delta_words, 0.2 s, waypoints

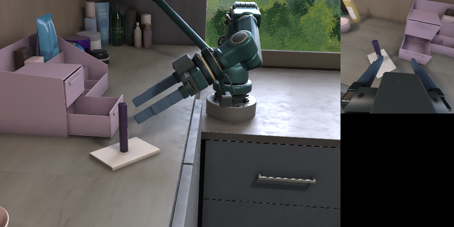R -56 301 783, -85 52 -10, -11 1 99, 80. Camera 369, 0 37 93, 100 -1 0

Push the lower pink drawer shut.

R left 15 down 16 away 37 cw 9 tipright 3
